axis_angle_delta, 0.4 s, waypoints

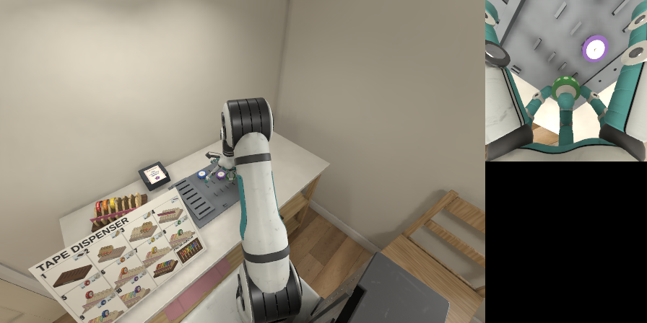R 558 -280 874, 6 5 -100, -19 -98 -6, 98, tips 0 -119 127, 112 -37 129, 18 27 148, 12 -17 93, -32 -9 148. Base. Camera 4 128 1599, 54 -50 -68, -67 -74 0

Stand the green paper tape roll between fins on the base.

position: 7.0 13.8 2.0; rotation: -0.10 0.08 0.99 8.7; gripper: 8.3; thumb: 0.0 0.1 0.0; index: 0.0 0.0 -0.1; middle: -0.8 -0.6 -0.3; ring: 0.0 0.0 0.0; little: 0.8 0.5 -0.3
